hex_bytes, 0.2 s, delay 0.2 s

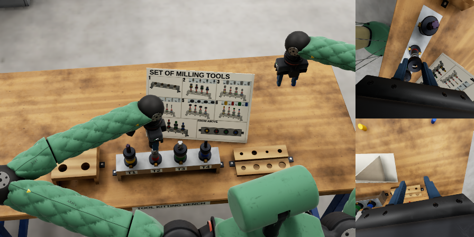R 415 1374 1132, 0 100 0, 99 0 13, 47. L -89 1419 886, 0 100 0, -28 0 96, 36. Base. Camera 2426, 0 82 57, 100 0 0

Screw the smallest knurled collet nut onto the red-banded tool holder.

8008008008008008009248087FF839800800800FFF800800800
